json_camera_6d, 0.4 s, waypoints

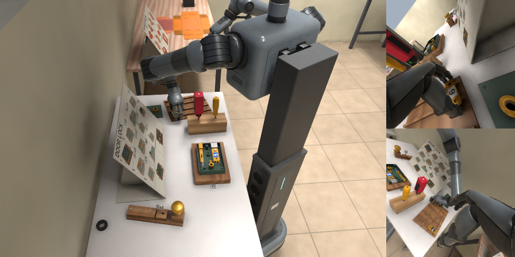R 124 -401 1389, 0 73 69, -92 26 -28, 83, tips 17 -3 124, 28 97 124, 6 97 125, -13 40 67. L -97 -84 1521, 2 74 67, -42 -60 68, 71, tips 17 -2 123, 27 -89 124, 6 -90 124, -13 -40 63. Base. Camera 1005, -1 -73 -69
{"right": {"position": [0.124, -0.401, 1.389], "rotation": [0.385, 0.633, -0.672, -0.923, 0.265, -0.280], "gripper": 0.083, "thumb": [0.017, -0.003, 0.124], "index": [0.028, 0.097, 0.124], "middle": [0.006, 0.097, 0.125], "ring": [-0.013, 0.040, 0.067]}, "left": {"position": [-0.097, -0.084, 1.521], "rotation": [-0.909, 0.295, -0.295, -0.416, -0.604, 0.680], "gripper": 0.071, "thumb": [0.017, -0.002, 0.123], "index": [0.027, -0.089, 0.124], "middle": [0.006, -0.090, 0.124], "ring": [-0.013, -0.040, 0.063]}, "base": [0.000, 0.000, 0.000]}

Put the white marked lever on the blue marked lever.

{"right": {"position": [0.124, -0.401, 1.389], "rotation": [0.385, 0.633, -0.672, -0.923, 0.265, -0.280], "gripper": 0.083, "thumb": [0.017, -0.002, 0.124], "index": [0.028, 0.097, 0.124], "middle": [0.006, 0.097, 0.125], "ring": [-0.013, 0.040, 0.066]}, "left": {"position": [-0.097, -0.088, 1.517], "rotation": [-0.909, 0.295, -0.295, -0.416, -0.604, 0.680], "gripper": 0.056, "thumb": [0.017, -0.006, 0.124], "index": [0.027, -0.087, 0.125], "middle": [0.006, -0.087, 0.124], "ring": [-0.013, -0.041, 0.061]}, "base": [0.000, 0.000, 0.000]}
